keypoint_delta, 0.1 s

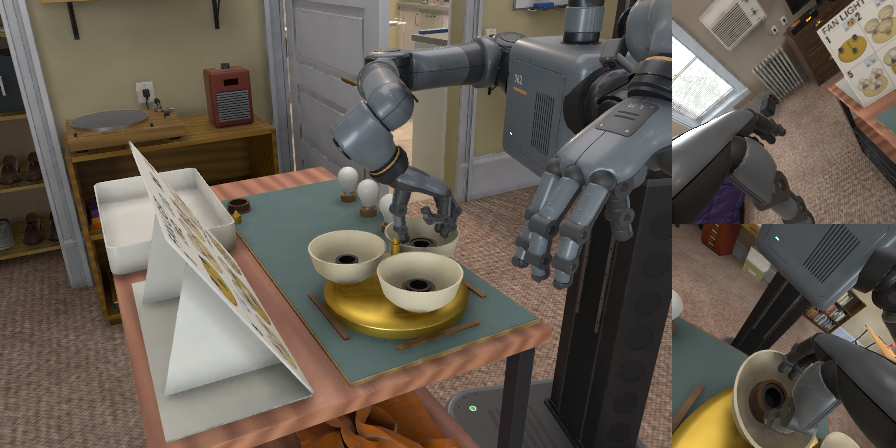R 136 419 887, 6 100 0, 96 -6 28, 52, tips 16 12 124, 27 81 125, 6 81 125, -13 41 67. L 217 241 473, 0 100 0, 88 -1 48, 96, tips 17 13 122, 29 -106 123, 6 -107 125, -18 -107 121. Camera 518, -1 41 91, 100 3 0

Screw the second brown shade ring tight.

R502506497510499486481502526t500500500i500500500m500500500r500500499 L500500500
